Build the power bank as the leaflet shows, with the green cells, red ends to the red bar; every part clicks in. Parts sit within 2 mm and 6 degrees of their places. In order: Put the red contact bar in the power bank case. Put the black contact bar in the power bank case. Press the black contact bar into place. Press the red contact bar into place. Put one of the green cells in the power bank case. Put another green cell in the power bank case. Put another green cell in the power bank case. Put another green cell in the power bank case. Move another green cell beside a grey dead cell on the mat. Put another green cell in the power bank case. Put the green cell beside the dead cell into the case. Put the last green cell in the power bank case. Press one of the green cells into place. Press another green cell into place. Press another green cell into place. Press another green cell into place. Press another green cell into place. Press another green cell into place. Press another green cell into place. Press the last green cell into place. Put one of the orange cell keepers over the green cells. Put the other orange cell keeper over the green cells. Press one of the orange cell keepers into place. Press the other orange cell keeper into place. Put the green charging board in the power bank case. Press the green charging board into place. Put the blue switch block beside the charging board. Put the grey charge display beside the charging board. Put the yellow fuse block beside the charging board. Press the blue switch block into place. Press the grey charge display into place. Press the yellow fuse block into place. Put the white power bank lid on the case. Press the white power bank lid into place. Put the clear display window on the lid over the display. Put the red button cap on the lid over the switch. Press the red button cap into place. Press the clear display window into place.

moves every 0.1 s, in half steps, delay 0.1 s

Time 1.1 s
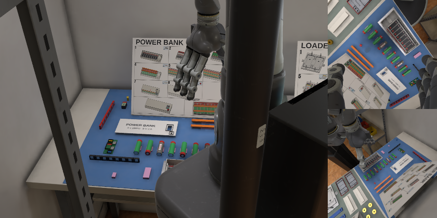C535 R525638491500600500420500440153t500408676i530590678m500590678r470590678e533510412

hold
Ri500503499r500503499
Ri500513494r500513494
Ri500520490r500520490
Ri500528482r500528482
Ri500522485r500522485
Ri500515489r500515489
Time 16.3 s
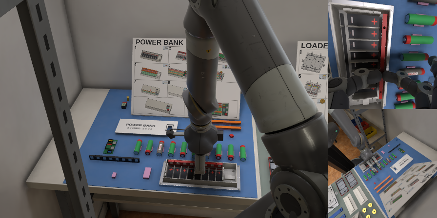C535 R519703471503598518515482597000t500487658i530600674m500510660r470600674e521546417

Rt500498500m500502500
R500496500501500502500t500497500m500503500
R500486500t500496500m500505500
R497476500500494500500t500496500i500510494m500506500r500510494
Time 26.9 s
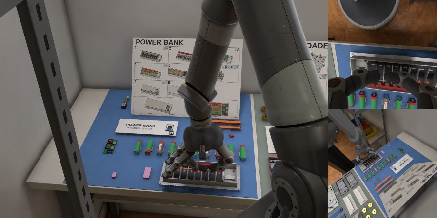C535 R523696454512599498402512516006t500484658i530625657m500513660r470625657e534539415

R502502499t500488501m500512500
R502504499t500480500m500520500
R500506500t500479506m500526512
R500508500t500479514m500517513
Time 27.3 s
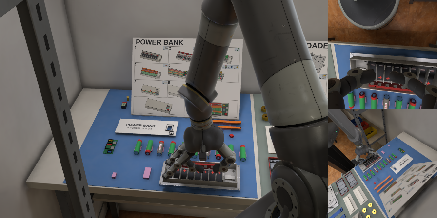C535 R523697454512599498402512516039t500469660i530625657m500531663r470625657e534539416

R500508500t500484515m500511512
R500506500m500506507
R500504500
R502504499m500503502
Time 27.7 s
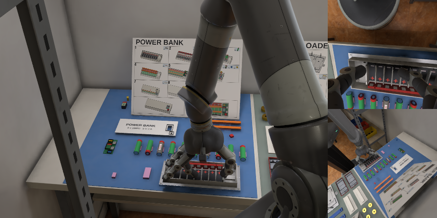C535 R523698454512599498402512516069t500452675i530625657m500545676r470625657e533540417

R500514497
R500524497
R500528497
R502534496
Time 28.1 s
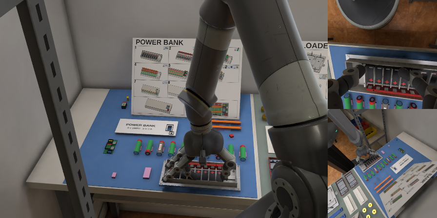C535 R522700454510599499402510516066t500452675i530625657m500542674r470625657e533542418

R506534495m500505504
Rm500507506
R509530495m500509507
Rm500510508
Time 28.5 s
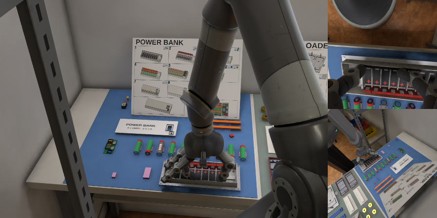C535 R522701454508600499402508515064t500453675i530625657m500540672r470625657e534542419

Rt500499500m500511508
Rm500513509
R509524495m500514509
R507494496m500515509
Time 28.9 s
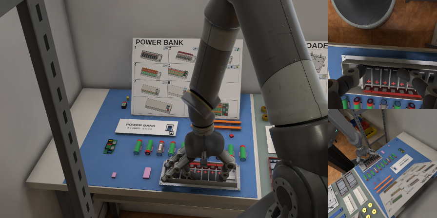C535 R522701454507600499401507515065t500452675i530625657m500541674r470625657e536542419

R506466500m500516507
R501470507m500514503
R502486514m500498498
R507498539m500491496
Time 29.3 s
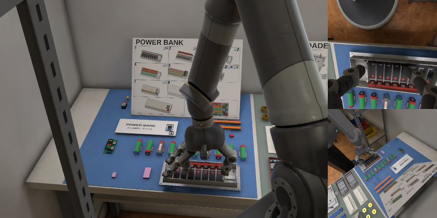C535 R523695455511599498402511516080t500452675i530625657m500555681r470625657e536539416

R512502563m500490496
R511502569m500495497
R509504560
R506510529
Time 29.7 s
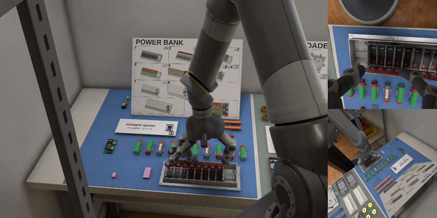C535 R525696469512599498402512516070t500452675i530625657m500546677r470625657e537544422

R500518497
R498524491
R499526498
R501528502
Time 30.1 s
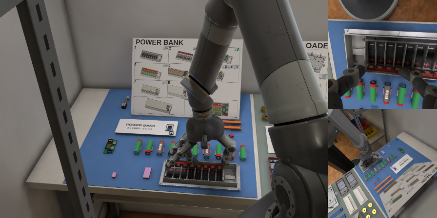C535 R525700469511599498402512515069t500452675i530625657m500544675r470625657e536546424

R504534502
R507534502m500504503
R510532502m500506505
Rm500507507
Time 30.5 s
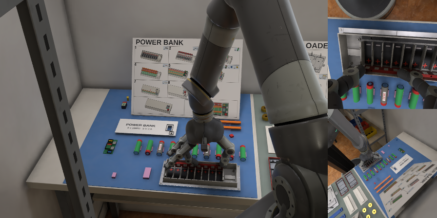C535 R524701469508600500401508515066t500452675i530625657m500541671r470624657e538547426

Rm500509508
Rm500510509
Rm500511509
R510526502t500504494m500501497
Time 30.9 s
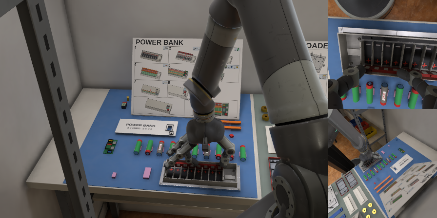C535 R524701469507600500401507514065t500452675i530625657m500540674r470625657e539546425

R510498502t500509489m500492487
R508468501t500512484
R500458500t500511487m500490490
R502474499t500507492m500491496
